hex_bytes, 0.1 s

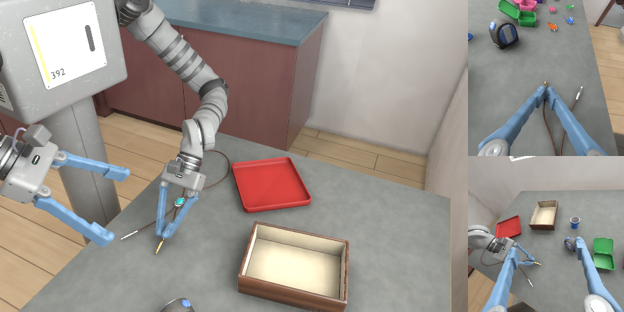R -204 435 435, 76 64 10, 3 12 -99, 124. L -161 660 565, -31 71 -64, -90 0 44, 0. Camera 692, 1 60 80, 100 -1 0

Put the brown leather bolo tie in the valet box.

8008008008008008000008947FF7328097FC7C8FFF
